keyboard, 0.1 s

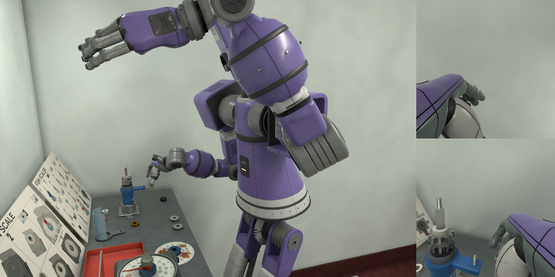R -275 504 1279, -53 85 2, -28 -20 94, 31, tips 15 15 108, 16 79 109, 6 43 74, -10 40 66. L -166 -28 576, -69 40 60, 64 -3 76, 96, tips 15 12 123, 21 -106 124, 4 -106 125, -13 -107 122. Base. Camera 648, 0 24 97, 100 1 0

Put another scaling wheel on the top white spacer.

R> d14 f11 s10 q1
